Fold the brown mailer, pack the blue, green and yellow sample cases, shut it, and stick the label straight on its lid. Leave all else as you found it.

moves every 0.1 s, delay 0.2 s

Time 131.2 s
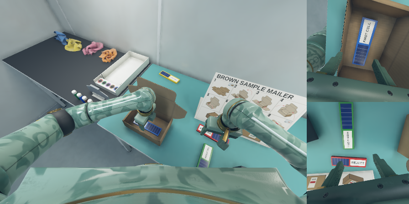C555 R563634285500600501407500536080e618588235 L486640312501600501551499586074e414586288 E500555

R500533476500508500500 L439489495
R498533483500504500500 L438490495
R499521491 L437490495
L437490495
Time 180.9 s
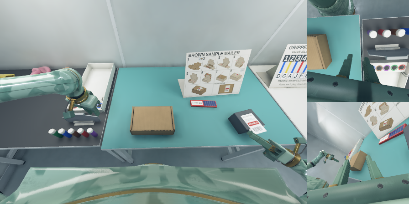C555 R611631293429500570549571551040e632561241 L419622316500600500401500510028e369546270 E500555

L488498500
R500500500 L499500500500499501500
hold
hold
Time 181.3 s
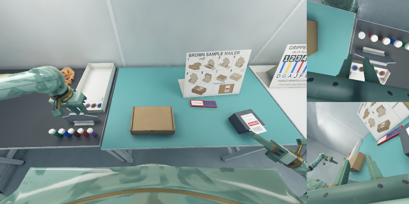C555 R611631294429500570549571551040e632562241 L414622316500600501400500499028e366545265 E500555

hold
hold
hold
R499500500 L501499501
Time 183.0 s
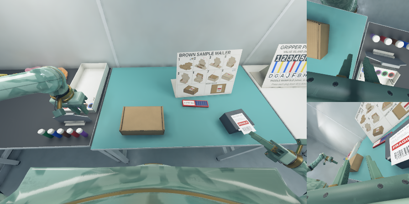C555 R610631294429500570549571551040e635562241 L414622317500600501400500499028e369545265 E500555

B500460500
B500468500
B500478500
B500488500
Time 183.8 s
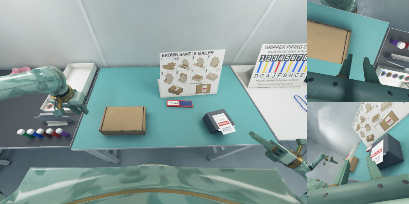C555 R610631294429500570549571551040e632562241 L414622317500600501400500499028e367545265 E500555

R500502500498500502497
R499511502491500509500
R497521504482501517497
R496527505478501522500
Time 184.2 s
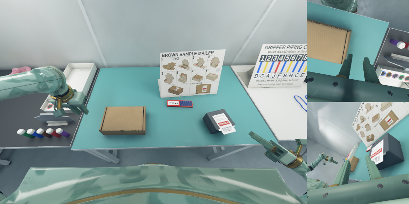C555 R610632294429500570547573549037e631564242 L414622317500600501400500499028e366545265 E500555

R495527506477501523497
R495527506477502522500
R495525506478502521500
R491519509484501516500
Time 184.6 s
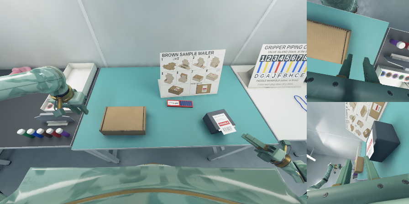C555 R608643296429499571520596522031e625576245 L414622317500600501400500499028e366545265 E500555

R487512514489501510500
R484506517
R483502517498500501484
R489500511
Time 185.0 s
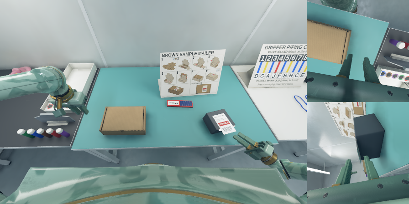C555 R603650302431500572500600500031e620582247 L414622317500600501400500499028e367545265 E500555

hold
hold
R500500499500500500485
hold
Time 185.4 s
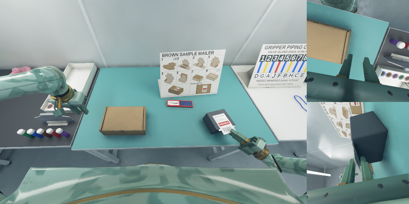C555 R600650304430500572500600500015e620582249 L414622317500600501400500499028e367545265 E500555

hold
hold
R502499491
R504496481
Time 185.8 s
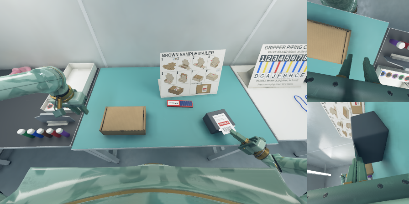C555 R600650305430499572499600501000e620582249 L414622317500600501400500499028e367545265 E500555

R507493472
R507490472
R507488472
R507486471
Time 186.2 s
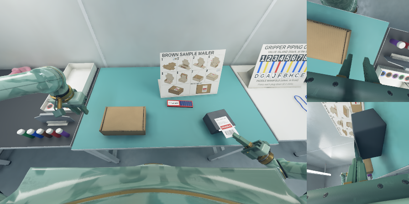C555 R602648297431500572500600500000e624577245 L414622317500600501400500499028e367545265 E500555

R507481470
R505476471
R495475479501498500500
R481477489501497500500
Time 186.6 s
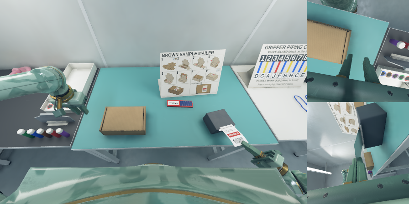C555 R605641284431500572500600499000e630568239 L414622317500600500400500499028e367545265 E500555

R462483503501495500500
R447490513500493500500
R439493518500492501500
R437494519500492500500e498502514
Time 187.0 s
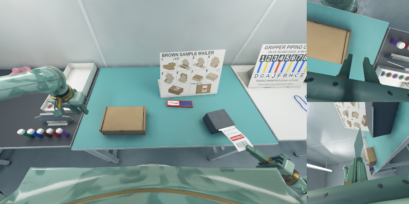C555 R591633283427500568500600500000e633560238 L414622317500600501400500499028e367545265 E500555

R437494519500492500500
R437494520500491500500
R438494519500492500500
R437494519500492499500
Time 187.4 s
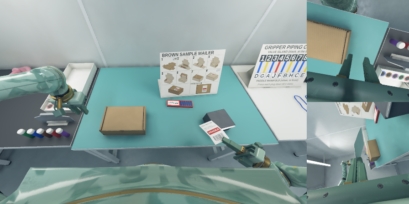C555 R565630291419500559499600500000e631562244 L414622317500600500400500499028e367545265 E500555

R437494519500494499500
R437495518500496500500
R437497516500499500500
R437499515500502500500e475530521
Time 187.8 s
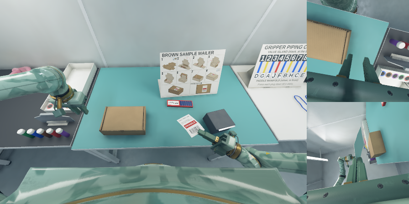C555 R539628299415499552499600500000e626570252 L414622317500600501400500499028e367545265 E500555

R437501512500506499500e470536516
R437503510500509499500
R437504509500512500500
R437504509499513500500
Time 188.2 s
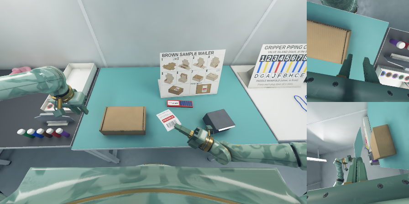C555 R516628303417499556500600501000e614585259 L414622317500600501400500499028e367545265 E500555

R438505508499514500500e444545495
R438505507499515500500e436542494
R438506507499515499500
R438506507499514499500
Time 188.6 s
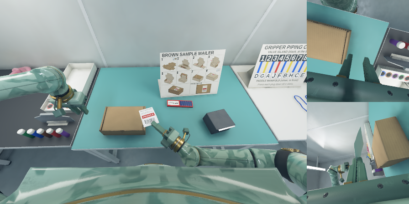C555 R489629307429499570499600501000e591604257 L414622317500600501400500499028e367545265 E500555

R437505507500514500500
R442505506499513500500
R463503504499509500500
R486501501
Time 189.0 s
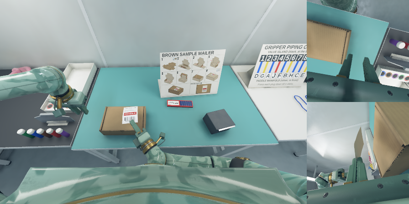C555 R461631310446499584499600501000e560613252 L414622317500600501400500499028e367545265 E500555

R499501500
hold
L504501501
L523508510
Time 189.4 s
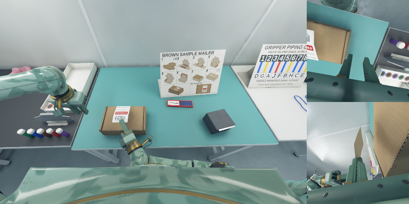C555 R457632310449499586499600501000e554613251 L414622317500600501400500499028e366545265 E500555

R500501500 L545515520
R501509502498500500500 L557518525
R500518503497500500500 L559518526500499500500
R499522503497500500500 L558518525
